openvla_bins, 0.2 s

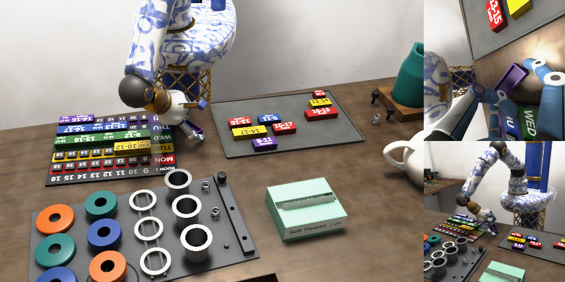R -56 -65 1077, 42 17 89, -51 85 8, 88, tips 0 26 97, 56 32 146, -57 31 146. Base. Camera 706, 1 -75 -66

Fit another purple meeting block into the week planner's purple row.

128 128 128 128 128 128 161 128 128 127 124 127 129 132 127 129 128 128 128
